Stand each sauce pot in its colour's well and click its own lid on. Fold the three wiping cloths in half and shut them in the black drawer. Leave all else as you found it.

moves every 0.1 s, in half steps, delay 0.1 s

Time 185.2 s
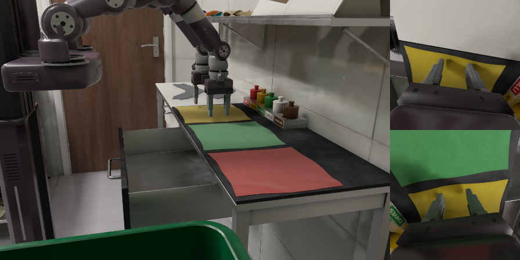C518 R520584553500600500403500477052e475478531 L509584605500600500597500523052e459478599

hold
R498502499 L500504500
R496508498 L502510501
R496510498 L502512501
R496510498 L503510499
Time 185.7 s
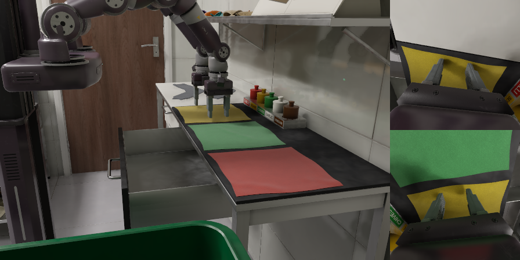C518 R520586553500600500403500477052e475479531 L509586606500600500597500523052e460479599

R498506499 L501506498
hold
hold
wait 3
R498502499 L500502500
R498504499 L498504499
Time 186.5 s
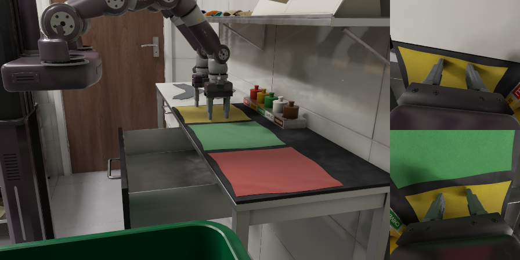C518 R520587553500600500403500477052e475480531 L510587606500600500597500523052e460481599

R498504499 L497504501
R498504499 L497506501500500500497
R498504499
R497504501 L498504499
R497504501
